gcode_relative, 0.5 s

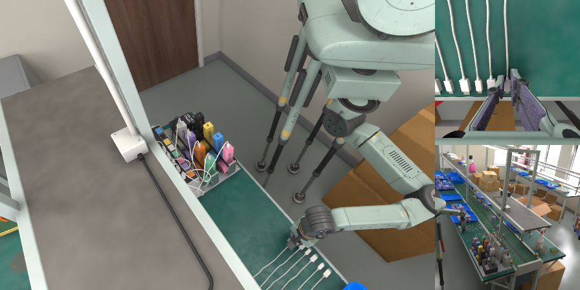R 609 -149 18, 0 0 -100, -76 -65 0, 11. Base. Camera 831 -431 928, -57 -4 -82, -8 100 0

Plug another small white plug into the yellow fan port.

G91 G1 X-11.6 Y-19.1 Z63.2 A-2.5 B-2.0 C0.1 S0.0
